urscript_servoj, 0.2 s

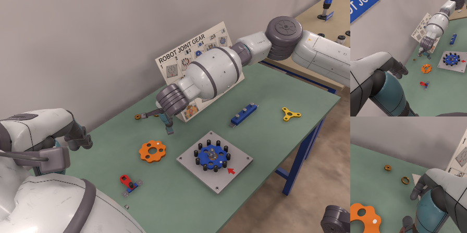R joints 141 6 -105 77 73 -95 112, 863 93 64, -1 -1 -100, 72 -69 0, 26, tips 24 26 133, 25 91 135, 9 54 93. L joints 149 60 -56 61 104 -115 -35, 669 560 478, 0 1 -100, -61 79 0, 119, tips 21 14 152, 30 -130 154, 6 -130 154. Torso joints 279. Base. Camera 380 644 820, 45 -56 -70, -83 -55 -9
servoj([2.4572, 0.1083, -1.8347, 1.3371, 1.2794, -1.6662, 1.9526]) # right
rq_move(199) # right
set_thumb([0.024, 0.026, 0.133]) # right
set_index([0.025, 0.091, 0.135]) # right
set_middle([0.009, 0.054, 0.093]) # right
servoj([2.6070, 1.0396, -0.9826, 1.0687, 1.8084, -2.0129, -0.6038]) # left
rq_move(0) # left
set_thumb([0.021, 0.014, 0.152]) # left
set_index([0.030, -0.130, 0.154]) # left
set_middle([0.006, -0.130, 0.154]) # left
set_torso([0.279])
set_base([0.000, 0.000, 0.0000])

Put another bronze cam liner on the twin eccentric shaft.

servoj([2.4153, 0.0644, -1.8573, 1.1237, 1.2674, -1.6453, 1.9287]) # right
rq_move(198) # right
set_thumb([0.024, 0.025, 0.133]) # right
set_index([0.024, 0.091, 0.135]) # right
servoj([2.6022, 1.0414, -0.9826, 1.0712, 1.8103, -2.0100, -0.6039]) # left
set_torso([0.281])
set_base([0.000, 0.000, 0.0003])
